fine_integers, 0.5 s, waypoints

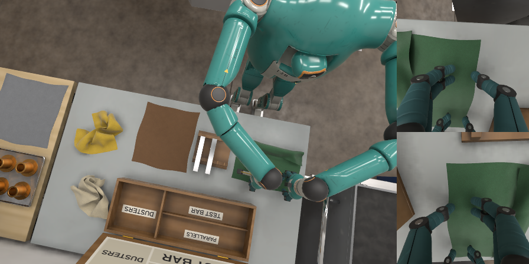R 558 -71 878, -1 1 -100, -100 0 1, 29, tips 0 -24 145, 12 22 147, -12 22 147. L 568 67 880, 1 0 -100, 100 0 1, 29, tips 0 24 146, 12 -22 147, -12 -22 147. Base. Camera 577 -295 1804, -16 -3 -99, -20 98 0
55758,-7102,87837,-22203,22209,129,2878,0,-2359,14544,1152,2234,14672,-1152,2224,14663,56757,6733,87972,22195,22143,185,2868,0,2365,14570,1152,-2193,14673,-1152,-2232,14682,0,0,0

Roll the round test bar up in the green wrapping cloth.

55831,-7084,86791,-22185,22193,-57,2899,0,-2340,14596,1151,2179,14633,-1152,2202,14625,56738,6702,86883,22268,22008,285,2928,0,2395,14578,1151,-2229,14683,-1151,-2268,14692,1,-1,0
